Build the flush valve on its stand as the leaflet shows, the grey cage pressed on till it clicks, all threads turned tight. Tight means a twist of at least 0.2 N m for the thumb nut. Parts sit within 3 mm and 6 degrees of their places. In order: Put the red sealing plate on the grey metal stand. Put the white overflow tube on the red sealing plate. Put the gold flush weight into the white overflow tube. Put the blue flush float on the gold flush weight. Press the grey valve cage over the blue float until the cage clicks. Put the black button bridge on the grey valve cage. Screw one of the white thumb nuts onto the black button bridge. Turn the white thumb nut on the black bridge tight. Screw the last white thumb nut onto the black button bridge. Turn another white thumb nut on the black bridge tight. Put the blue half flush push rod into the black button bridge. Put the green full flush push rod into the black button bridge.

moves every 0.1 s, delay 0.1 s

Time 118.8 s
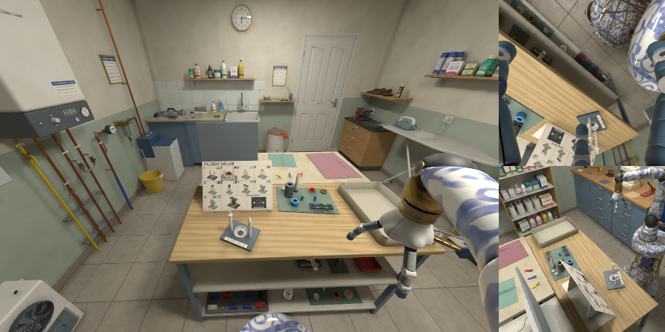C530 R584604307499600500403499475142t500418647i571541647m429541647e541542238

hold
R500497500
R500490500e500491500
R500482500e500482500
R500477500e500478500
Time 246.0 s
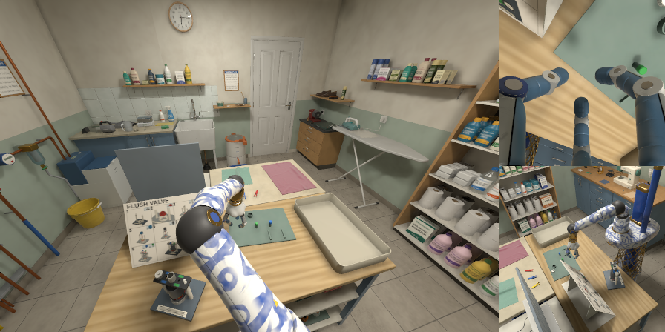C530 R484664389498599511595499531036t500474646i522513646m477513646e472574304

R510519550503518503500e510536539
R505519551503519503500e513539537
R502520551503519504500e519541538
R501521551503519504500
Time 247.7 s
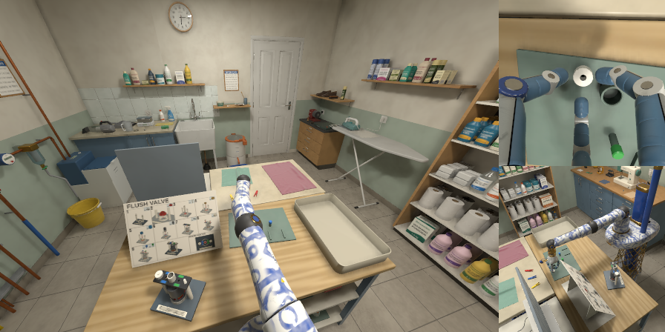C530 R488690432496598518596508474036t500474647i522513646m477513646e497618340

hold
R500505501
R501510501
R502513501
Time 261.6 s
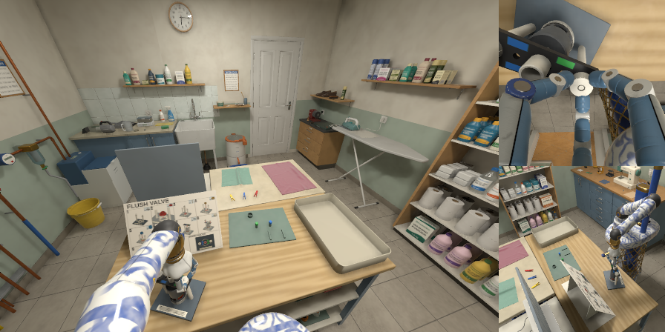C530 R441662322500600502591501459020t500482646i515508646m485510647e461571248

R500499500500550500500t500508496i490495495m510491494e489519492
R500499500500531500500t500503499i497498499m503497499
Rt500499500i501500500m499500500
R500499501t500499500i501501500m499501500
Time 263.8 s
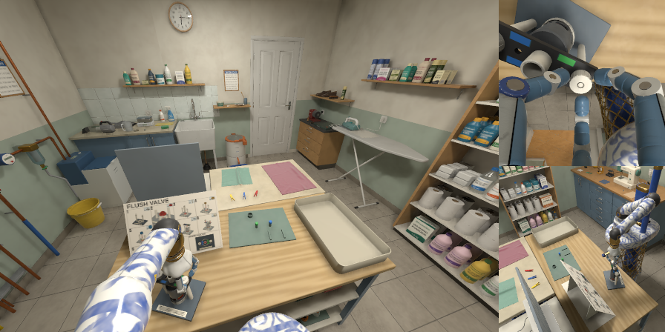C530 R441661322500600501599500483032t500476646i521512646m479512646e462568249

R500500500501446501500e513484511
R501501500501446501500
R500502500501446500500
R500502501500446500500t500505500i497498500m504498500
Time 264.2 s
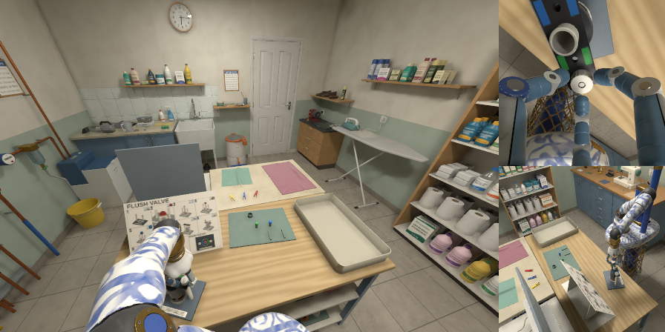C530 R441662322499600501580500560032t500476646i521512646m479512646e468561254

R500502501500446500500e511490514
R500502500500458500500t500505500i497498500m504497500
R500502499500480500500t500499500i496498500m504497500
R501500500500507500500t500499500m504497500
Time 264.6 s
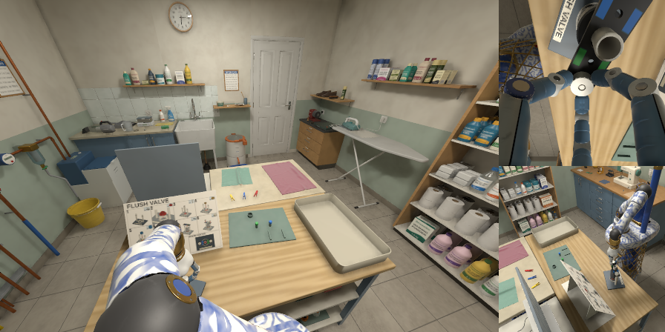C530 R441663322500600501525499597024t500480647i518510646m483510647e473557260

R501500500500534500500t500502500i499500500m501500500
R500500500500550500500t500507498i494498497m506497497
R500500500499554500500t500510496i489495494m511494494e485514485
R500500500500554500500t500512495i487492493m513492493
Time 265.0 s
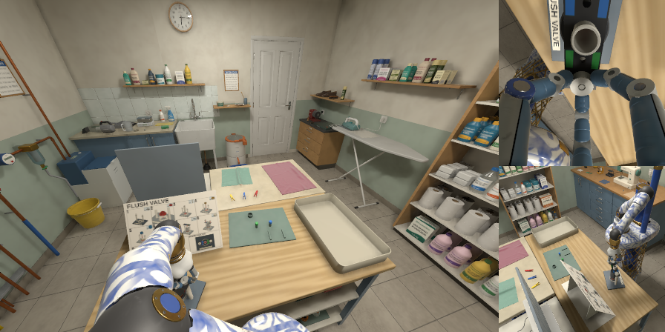C530 R441663322500600501570500571022t500481647i517509646m485509647e471559257

R500500500500554500500
R500499500500555500500
R500499501500554500500m511493493e486518487
R500499501500555500500i488493494
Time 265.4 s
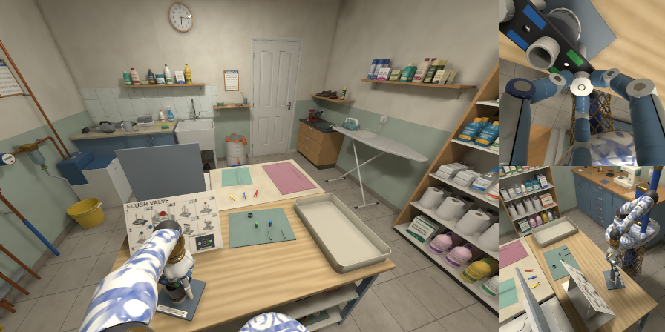C530 R441663322500600501600500499020t500481647i516509646m486509646e465565251

R500499501500555500500
R501499501499554500500e487519491
R501499501499555500500
R501499501500542499500t500505498i494496497m506496497
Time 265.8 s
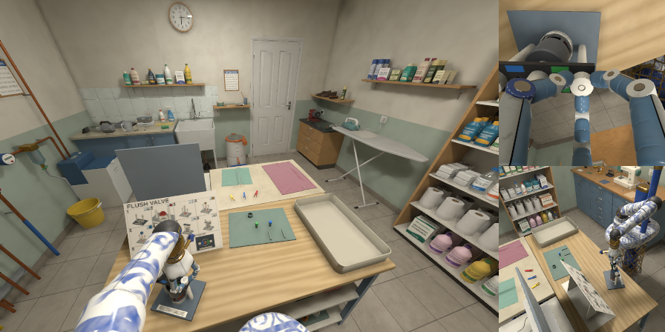C530 R441663322499600501568501426020t500481647i516509646m485509646e459573247

R501499501500520499500t500499500i500499500m501500500
R502498501500493500500i501500500m500501500
R502497501500466500500t500499500i502501500m499501500
R501497500500451500500t500498500i502501500m499501499e510484507
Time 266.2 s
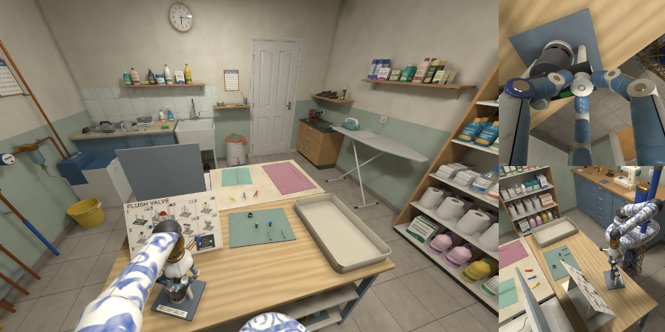C530 R441662322499600501556501417024t500480647i517510646m483510647e457576245

R500496500500446500500t500497500i503501500m499501499
R500497500500446500500i501501500
R501498500500445500500i501500500m498501500
R500499500501445501500i501500500m498501500e513483510
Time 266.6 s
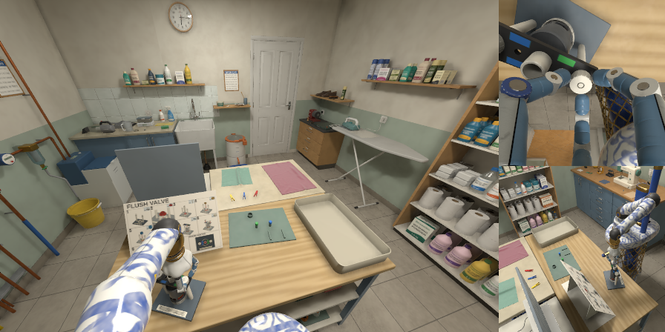C530 R441661322500600501599500483028t500477647i519511646m482511646e462568249

R500500500501446501500
R500501500500446500500i501501500
R500502500500446500500
R500502500501446500500t500506500i496498501m503498501e512489513
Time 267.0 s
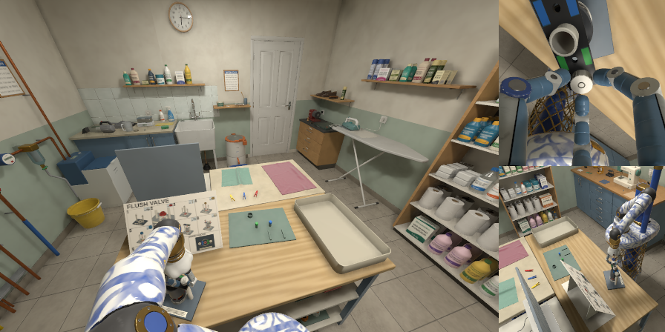C530 R441662322500600501580500560030t500477647i520512646m480512646e468561254

R501503500501445500500
R501502500500459500500t500506500i496497500m504498500
R500501501500480500500t500501499i495497499m505497499
R500501500500507500500i499499499m505497500
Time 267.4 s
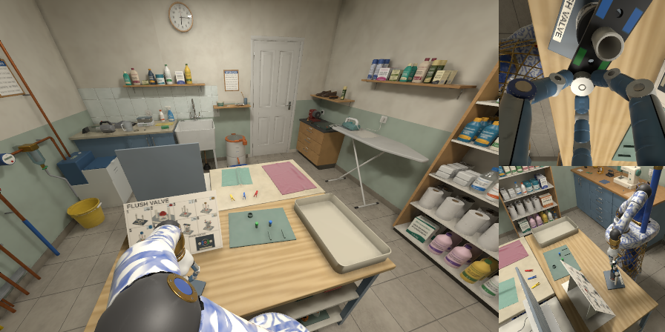C530 R441663322500600501526499597023t500480648i517510647m483510647e473557260

R501500500500534500500t500504499i498498499m501499500e491508490
R500500500499549500500t500509498i493496497m505496497
R500500500499555500500t500513495i486494493m510493493
R500500500500555500500t500514494i484492492m513491492e485515485
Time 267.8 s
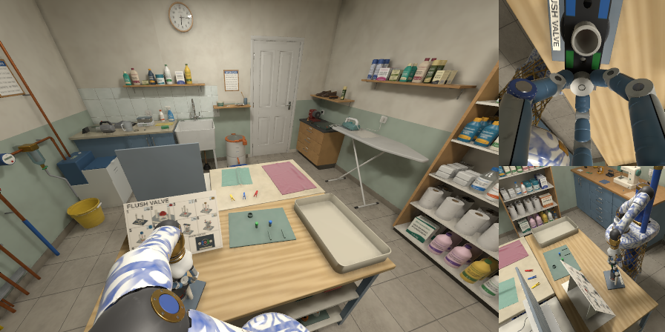C530 R441663322500600501570500572021t500481648i516509647m485510647e470559257

R501500500500555500500
R501500500500554500500m512490493
R501500500500554500500e486519487
R500499500500554500500
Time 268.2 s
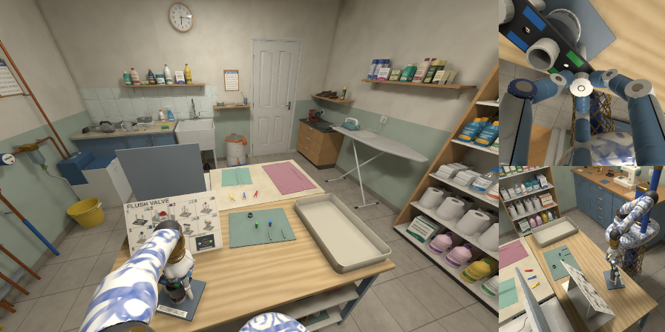C530 R441663322499600501600501499020t500482647i515509646m485509646e465565252

R500499500500554499500
R501500500499554499500
R501499500499555500500e488520491
R501499500500542500500t500507497i493496497m507495496
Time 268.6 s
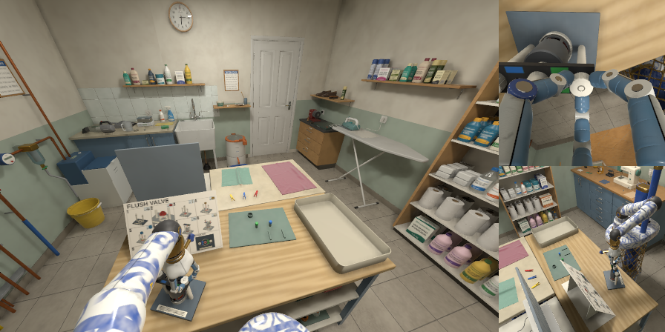C530 R441663322500600501568501427020t500482647i515509646m485509647e459573247

R501499500500520500500t500501500i501500500m501500500
R501499501500505500500t500499500m499501500
Rt500499500i501501500m499501500
Rt500498499i502501499m499500499
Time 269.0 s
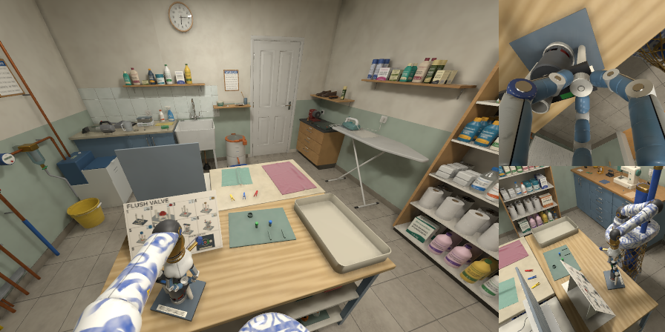C530 R441662322499600501545501411024t500480648i516510647m483511647e457577245

R500500500t500497499m499501499
Rt500496499i504502500m496502499
hold
R500499500500495500500t500499500m498500500
R500498500500475500500
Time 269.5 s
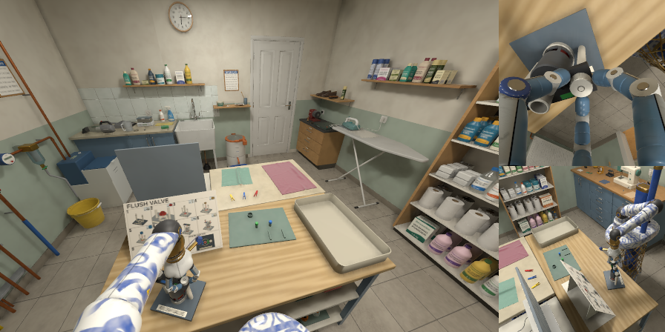C530 R441662322499600501545501411031t500476647i519511646m480512646e457577245

R500497500500456500500
R501497500500447500500e511482508
R501497500500445500500
R500498500500445500500
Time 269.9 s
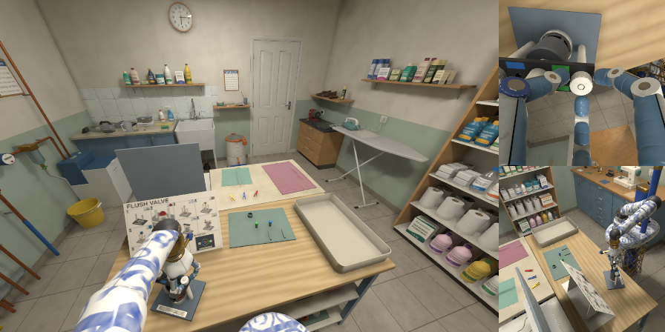C530 R441661322500600501585501447032t500476647i520512646m479512646e460571247

R500498500500446500500
R500499500501445500500e513484510
R500501500501446501500
R500502500500446500500
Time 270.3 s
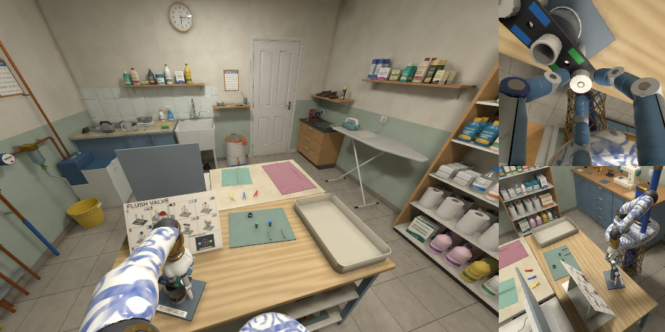C530 R441661322500600501597500525032t500476647i520512646m479512646e466564252

R501502500500446500500t500504500i497498500m503499500e512488514
R500503500500446500500t500505500i496498500m504498500
R500503500500452500500t500505500i496498500m504498500
R500501501500471500500t500505500i496497500m504498500
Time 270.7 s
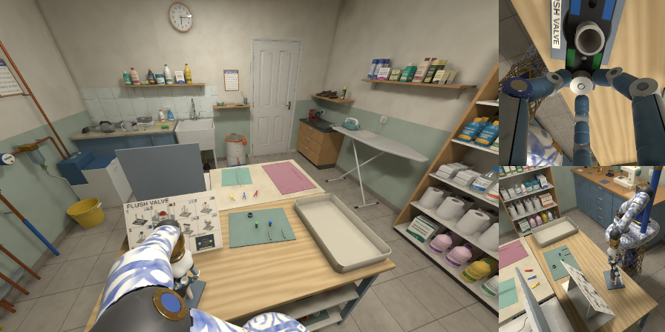C530 R441663322500600501548499588027t500479647i518511647m481511646e471558258

R501500500500496500500t500501500i500499500m504498500
R501500500500524500500t500500499m502499500
R501500500500544500500t500506497i494496497m505497497e487511487
R500500500500552500500t500511496i487494494m508494495
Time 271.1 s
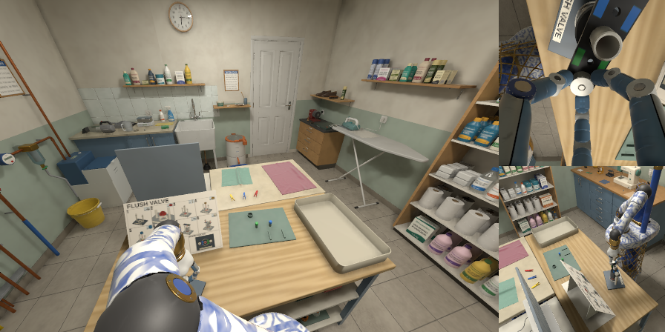C530 R441663322500600501539499592024t500480647i518510647m484510647e472557260

R499500500500554500500t500514494i484492492m512492493
R500500500500555500500e486516486
R500500500500555500500i487491493
R500499501500555500500t500512495
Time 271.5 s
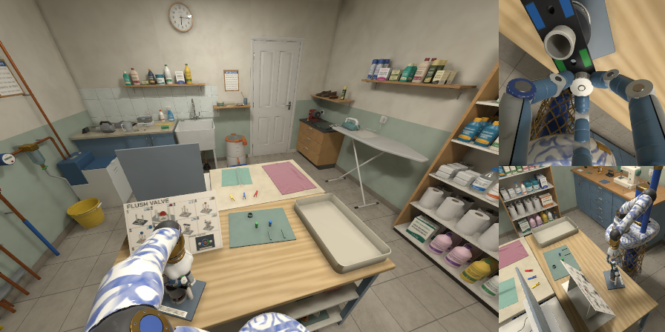C530 R441663322500600501593500537020t500482647i515510646m486508646e466564253

R501499501500554500500m512493494e486518488
R501499501500554500500
R501499501500554500500
R501499501500555500500
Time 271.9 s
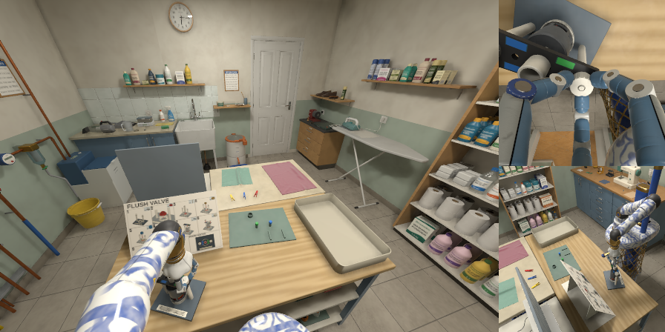C530 R441663322500600501591501458020t500481647i515510646m485508646e461571248

R501499501500549499500t500509496i491494495m509495495e489519492
R501499501499529499500t500502499i497498499m503499499
R501499501500505500500t500499500i501500500m499500500
R502498501500477500500t500499500i501500500m499500500
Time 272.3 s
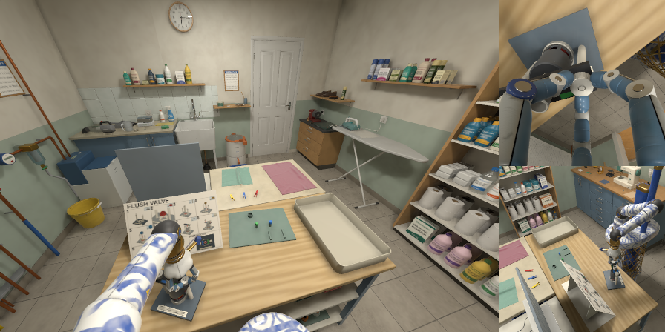C530 R441663322500600501546501411021t500481647i516510647m485509646e457577245

R501497500500455500500t500498500i502500500m499500500
R501496500500447500500t500498500i502501500m500501500e512482508
R501496500500446500500t500496500i503502500m499502499e512483508
R500498500500446500500e512482510
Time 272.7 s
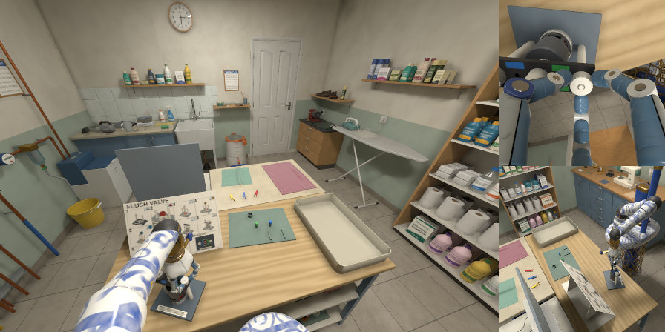C530 R441662322500600501585500447026t500479647i517511647m482510647e460572247

R500499500500446500500
R500499500500445501500i501500500m498501501
R500500500500446501500e514485512
R500502500500446500500t500501500i501499500
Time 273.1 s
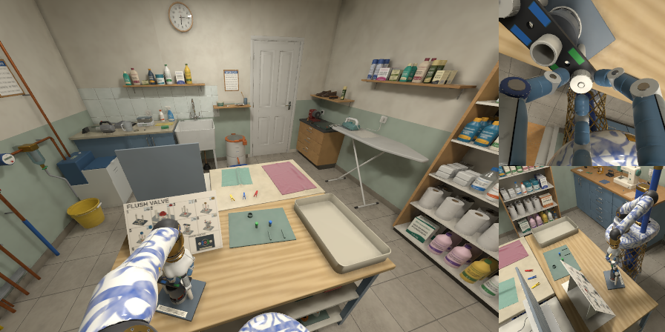C530 R441662322500600501597500525031t500476647i519513647m481511646e466564253

R500503500501445500500t500505500i497497500m503498500
R500502501501445501500t500506500i496497500m505497500
R501502500500452500500t500506500i495497500m505497500e510490512
R501502500500471500500t500502500i495497500m505497500
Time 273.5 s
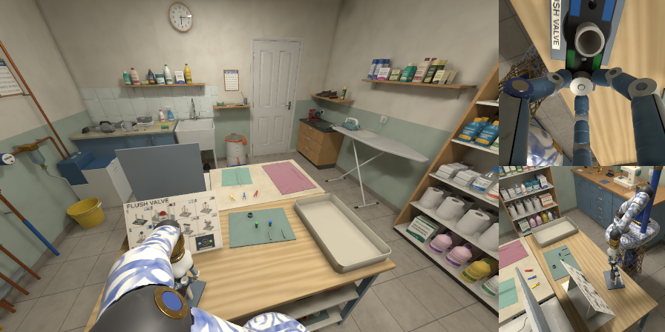C530 R441663322500600501548499587025t500479647i518510647m482510647e472558259

R500501500500495500500t500501499i499499500m505497500
R500500500500523500500t500506498i496497498m504498498
R500501500499544500500t500511496i490494495m509495495
R500501500499554500500t500514494i485492492m513492492e485514485
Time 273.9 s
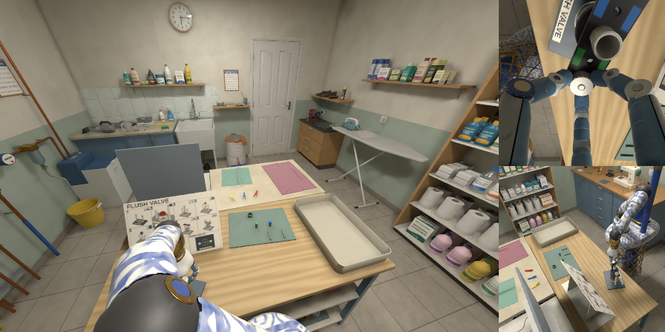C530 R441663322500600501538499592022t500480648i517509648m485509648e472558259

R500500500500555500500t500514494i485492492m513491492
R500500500500555500500
R501500501500555500500e486517486
R501500501500554499500t500513494
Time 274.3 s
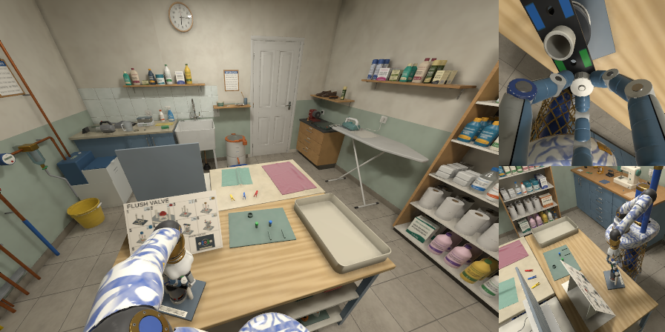C530 R441663322499600501593500536020t500481647i516509647m486509647e466563254

R500499500500555499500
R501500501500554500500
R501500501500554500500e487519490
R501499500500555499500
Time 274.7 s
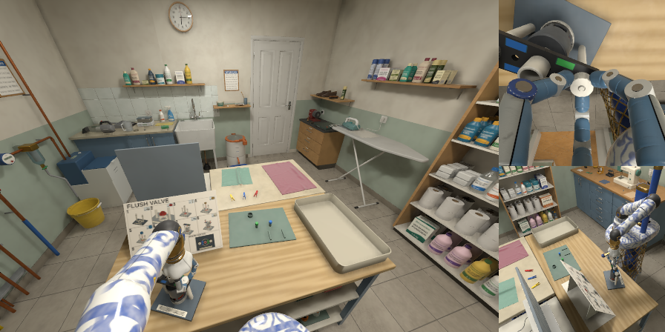C530 R441663322499600501591501458020t500481647i515509647m485509647e461570248

R501499500499549499500t500509496i491494495m510493494
R501499500500529500500t500503499i497498499m503498499
R501499501500510500500t500499500i501500500m499500500
Rt500499500i501501500m499500500
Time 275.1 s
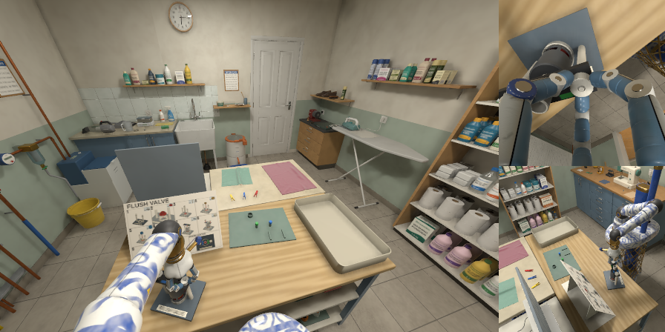C530 R441663322500600501546501411021t500481647i515509647m484509647e457577245

Rt500498500i502501500m499501500
Rt500497500i502501500m499501500
Rt500496500i504502500m496502499
hold
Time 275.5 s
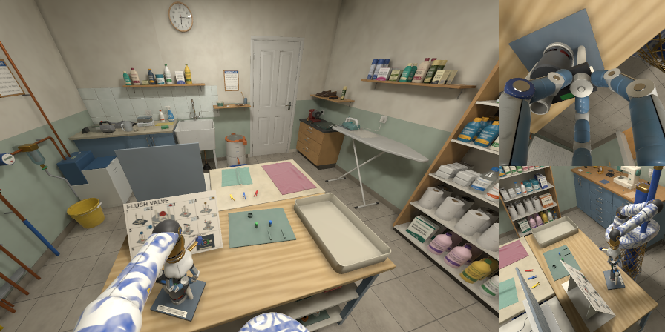C530 R441663322500600501545501411026t500478648i517511647m482511648e457577245

Rt500499499m498501499
R500500499500499500500
R500499500500484500500e502497501
R501498500500462500500
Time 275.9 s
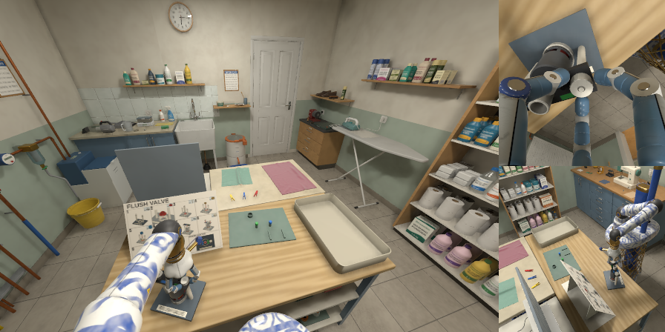C530 R441663322500600501546501411032t500476647i520512647m479512647e457577245

R501497500500450500500
R501496500500447500500e512481508
R500497500500446500500e512482508
R500498500500445501500
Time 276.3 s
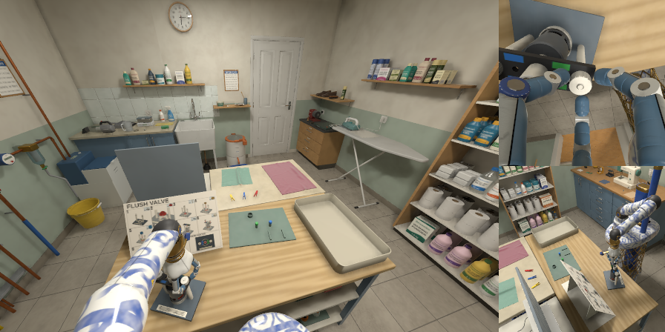C530 R441662322500600501590500457032t500476647i520512647m479512647e461571248

R500499500500445501500
R501500500501446500500e513485511
R500501500501446500500
R500502500500446500500t500501500i498499500m501499500
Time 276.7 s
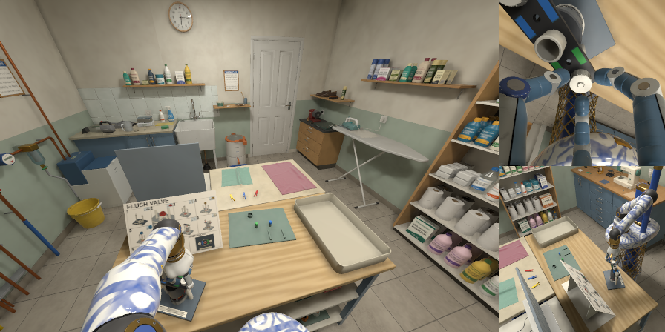C530 R441662322500600501593500537032t500476647i520512647m479512647e467563253

R501503501500446500500t500505500i495497500m504497500e511488514
R500503501500447500500
R500502500500462500500t500505500i495497500m504498500
Rt500501500i499499499m504498500
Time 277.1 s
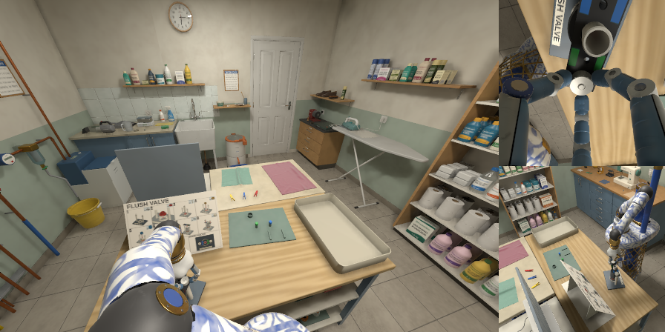C530 R441663322500600501538499592025t500479647i517511647m482510647e472558259

R501500500500513500500t500500499m504498500
R500501500500538500500t500500499m502499500e490510489
R500500499500551500500t500506498i493496497m504497498
R500500499500554500500t500511497i488493495m508494495
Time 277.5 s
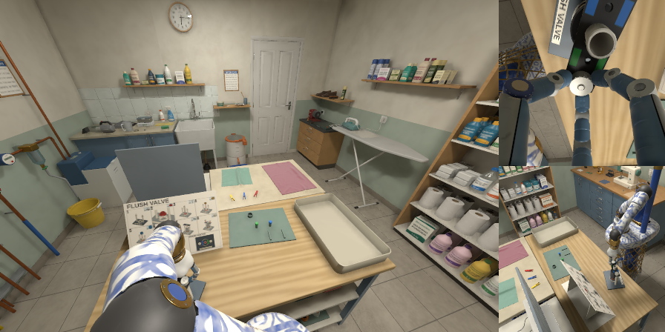C530 R441663322500600501549499587023t500479647i517510647m485509647e471559258

R500500500500555500500t500513495i484492492m513491492e485516485
R500500500500554500500
R500500500500554500500i486492493m512492493
R500500501500555500500e486518488
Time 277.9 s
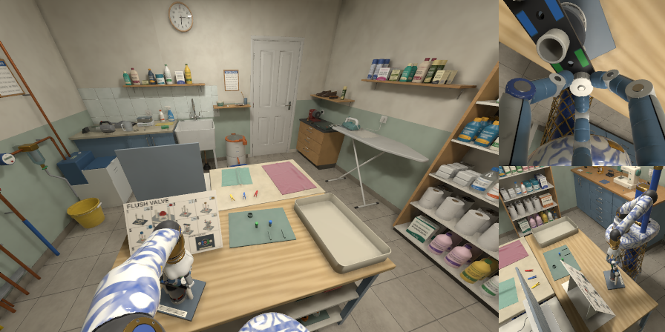C530 R441663322500600501597500525020t500481647i515510646m486508646e465565252

R501499501500555500500
R501499501500554500500
R501499501500554500500e487520490
R501499501500553500500t500510495i489492494m512493493
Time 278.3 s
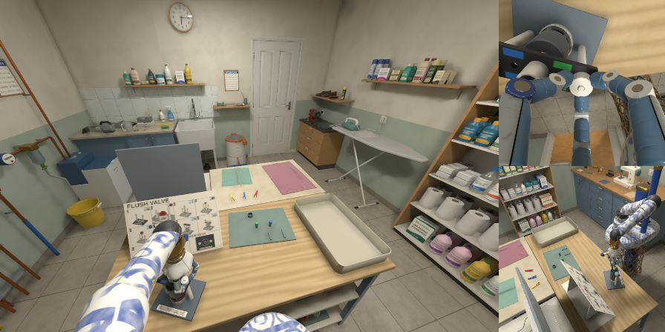C530 R441663322500600501585501447020t500481647i514510646m485508646e460572247

R501499501500539499500t500505498i495496498m506497497
R501499501t500499500i501500500m501500500
R501498501500487500500t500499500m499500500
R501497501500462500500t500498500i502500500m499500500
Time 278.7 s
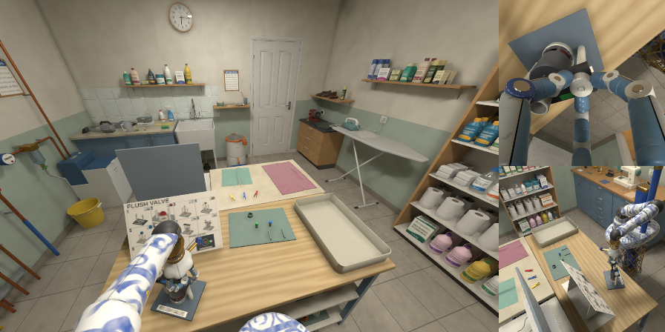C530 R441663322500600501545501411022t500480647i515511647m484509647e457578245

R501497500500449500500t500498500i502500500m499501500e510483508
R501497500500446500500t500496500i503501500m499502499
R501497500500445500500t500498500m499502499
R500498500500446500500i503501500m498502500e513482511
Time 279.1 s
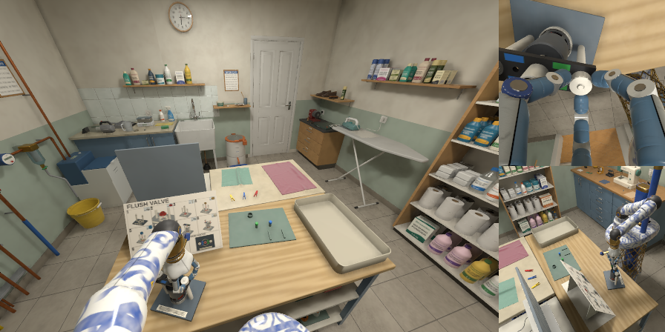C530 R441662322500600501591500458027t500477647i517511647m482510647e461571248

R500499500500446500500
R500500500500445500500
R500501500500446500500e513486513
R500502500500447501500t500502500i499499500m501499500
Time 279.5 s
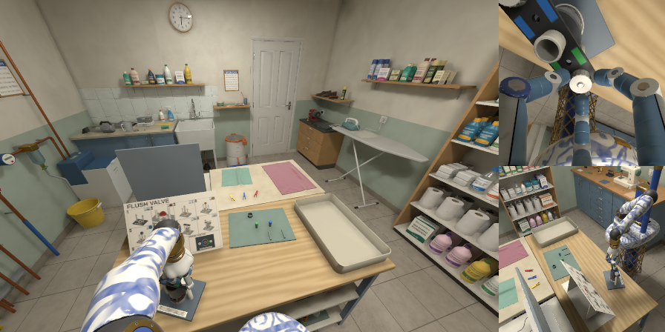C530 R441662322500600501593499537031t500476647i520512647m480511647e467563253

R500503500500446501500t500506500i496497500m505497500
R501503501501447500500e511490513
R500502501501462500500t500506500i495497500m505497500
Rt500501499i495497499m505497499
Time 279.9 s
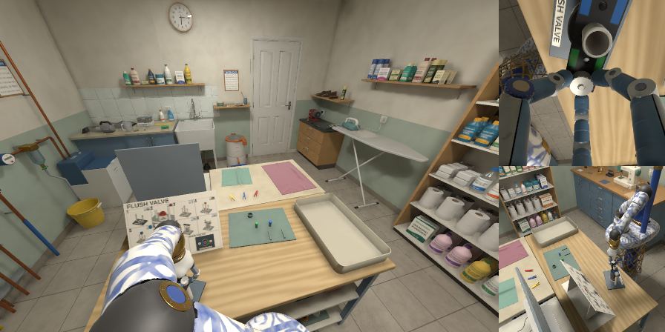C530 R441663322500600501538499592024t500480647i517510647m483509647e472558259

R501501500499512500500t500504498i496497498m505498498
R500501500499536500500t500509496i492494495m511496495
R500501500500548500500t500514494i486493492m514493492e486512486
R500501500500551500500m513491492
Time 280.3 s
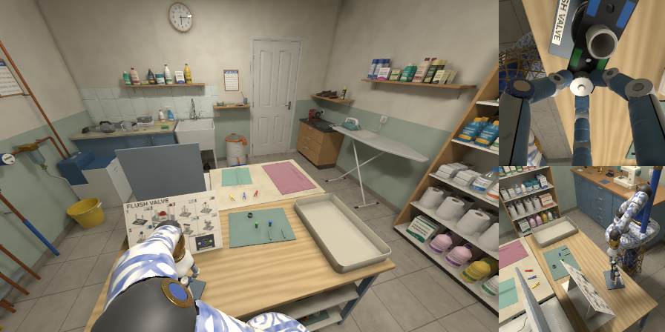C530 R441663322500600501548500588021t500480647i517508647m485509647e471558259

R500500500500552500500i485494493
R500500501500551500500t500510496i487494494m511491494e487516486
R500500500500536500500t500505498i494497497m505496497
Rt500500499i501500500m500501500
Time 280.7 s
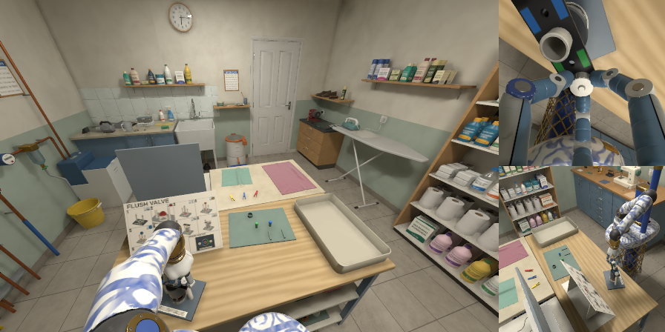C530 R441663322500600501595500531020t500481647i516508646m486510646e466564253

R501500501500503500500t500499500i501501500m499501500
Rt500499500i501501500m499501500
Rt500498500i502502500m498501500
R500500500t500497500i503502500m497502500
Rt500497500m497502500
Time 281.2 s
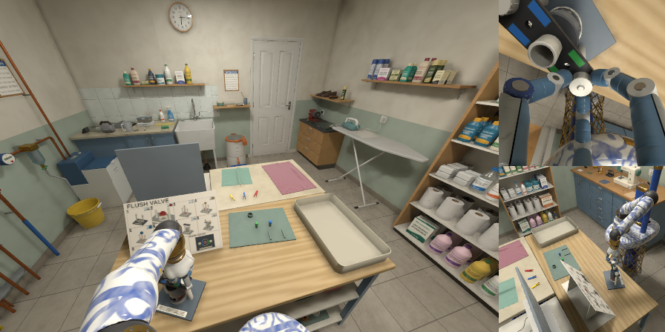C530 R441663322500600501598500518025t500479647i518509647m484511647e465565252

Rt500497500
R500499500500494500500
R500497500500478500500
R500495501500462499500t500501500m499500500
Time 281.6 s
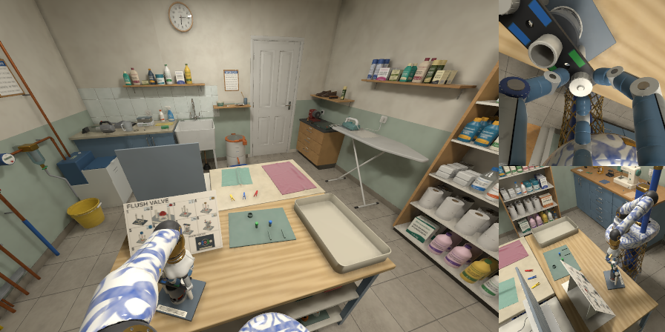C530 R441663322500600501598500521031t500475647i520511647m481512647e465565252

R501496501500456500500i500501500e510488511
R501499501500455500500t500504500i496499500m503497500
R500503500500455500500t500506500i495498500m504496500
R500504500500460500500t500506500
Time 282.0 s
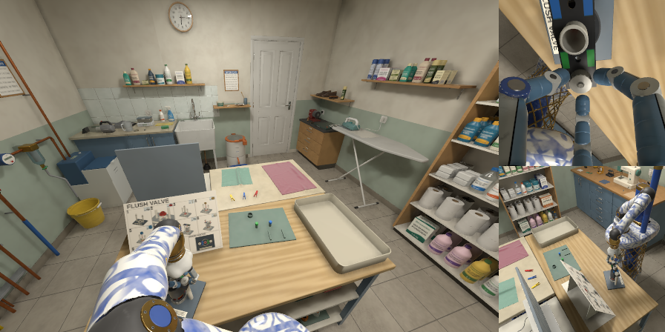C530 R441662322500600501568499573030t500477647i520511647m481512647e469560256

R500503500500477500500t500500499i495497500m505497500
R501501500500499500500t500499499i500499500m505497500
R501500500500526500500t500506498i495496497m506497497
R500501500499544500500t500515495i486492492m513493492e488512487
